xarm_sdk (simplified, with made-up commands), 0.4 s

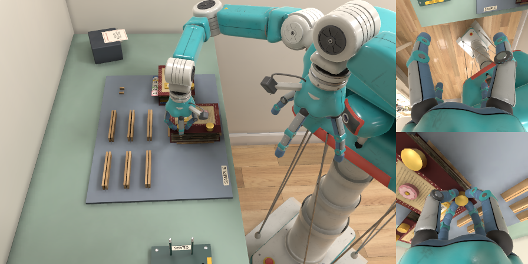R 339 -421 71, -1 0 -100, 81 -59 -1, 22, tips 0 -18 124, 17 0 124, 0 17 124, -18 0 124. L 352 -36 396, 0 0 -100, 0 -100 0, 126, tips 0 73 123, 73 0 123, 0 -73 123, -73 0 123. Base. Camera 797 151 883, -45 -48 -75, -76 65 3
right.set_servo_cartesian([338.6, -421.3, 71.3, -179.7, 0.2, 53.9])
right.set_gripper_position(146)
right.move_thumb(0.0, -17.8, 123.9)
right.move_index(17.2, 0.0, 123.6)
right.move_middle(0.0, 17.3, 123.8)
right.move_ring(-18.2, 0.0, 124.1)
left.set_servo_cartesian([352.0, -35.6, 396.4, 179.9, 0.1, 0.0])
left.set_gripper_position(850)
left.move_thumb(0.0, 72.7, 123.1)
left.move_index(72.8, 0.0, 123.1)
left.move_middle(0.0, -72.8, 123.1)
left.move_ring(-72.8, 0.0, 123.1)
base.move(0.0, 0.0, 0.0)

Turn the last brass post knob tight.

right.set_servo_cartesian([337.4, -421.7, 70.2, -179.8, 0.1, 16.1])
right.set_gripper_position(24)
right.move_thumb(0.0, 5.0, 110.8)
right.move_index(-11.1, 0.0, 105.3)
right.move_middle(0.0, -11.1, 104.5)
right.move_ring(11.6, 0.0, 104.6)
left.set_servo_cartesian([351.9, -35.7, 396.4, 179.9, 0.1, 0.0])
